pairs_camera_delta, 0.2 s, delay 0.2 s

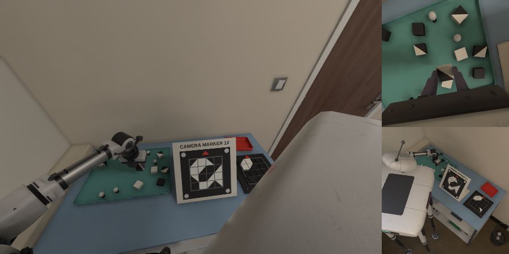R -270 204 673, -1 65 76, 100 -2 3, 35. Base. Head -40 37. Camera 668, 0 -80 -60

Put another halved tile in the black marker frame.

position x=+69 y=-32 z=-92 rotation rx=-0.4 ry=+4.7 rz=+3.1 grip=-34 | base forward=+0 left=+0 turn_left=+0.0
